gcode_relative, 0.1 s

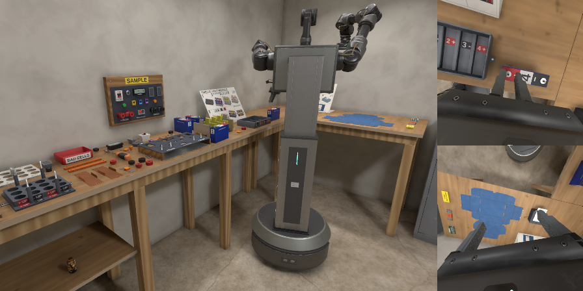R 535 -307 1332, 0 0 -100, 0 100 0, 110. L 483 207 1016, 15 31 -94, 90 -43 0, 20. Base. Camera -1724 93 1321, 92 23 -30, 24 -97 0

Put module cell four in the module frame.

T2 G91 G1 X2.3 Y-0.7 Z1.1 A-1.0 B0.5 C-4.0 S25.2
